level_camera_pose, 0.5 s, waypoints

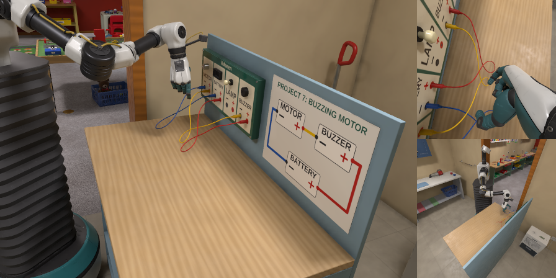R -54 435 1276, 18 84 51, 8 50 -86, 41, tips 15 8 117, 15 86 118, 6 43 74, -10 40 66, -21 39 60. Base. Camera 1464, 2 45 89, 100 -5 0
R486609569518584551508550414041t500500500i500500500m500500500r500500500l500500500 B500500500

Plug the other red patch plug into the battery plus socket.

done
